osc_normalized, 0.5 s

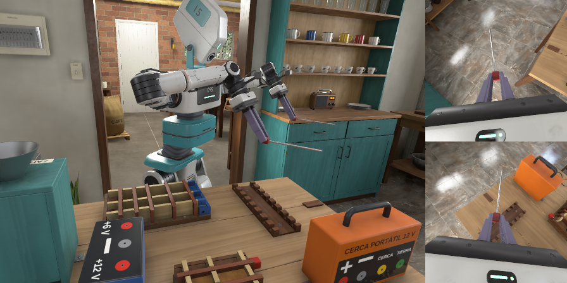R 492 -215 231, 58 0 -82, 1 -100 0, 19. L 492 215 232, 57 0 -82, 0 -100 0, 19. Base. Camera 747 -1049 486, -46 83 -31, 87 49 4

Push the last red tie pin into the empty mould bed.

[0.000, 0.000, 0.000, 0.000, 0.000, 0.000, 1.00, 0.001, -0.004, -0.002, 0.000, 0.000, 0.000, 1.00, -0.129, 0.002, -0.080]
